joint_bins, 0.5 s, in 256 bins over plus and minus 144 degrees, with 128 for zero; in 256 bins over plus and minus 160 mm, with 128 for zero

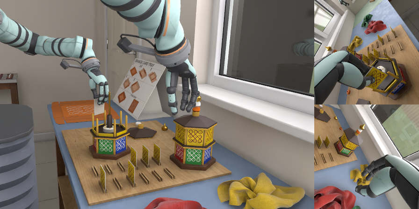R joints 67 95 -67 124 89 -49 42, 452 -290 270, 0 0 -100, 90 43 0, 23, tips 13 21 105, 18 57 105, 3 57 105. L joints 40 67 -45 127 86 -63 16, 390 156 182, 3 0 -100, -45 89 -1, 0, tips 13 -32 104, 17 -43 105, 3 -42 105. Torso joints 274. Base. Camera 172 -770 415, 41 88 -25, 91 -42 3

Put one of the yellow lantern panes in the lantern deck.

128 128 128 128 128 128 128 73 128 128 128 128 128 128 128 128 128 124 125 126 124 123 131 124 0 126 128 128 128 128 128 128 129 128 128 128 128 128
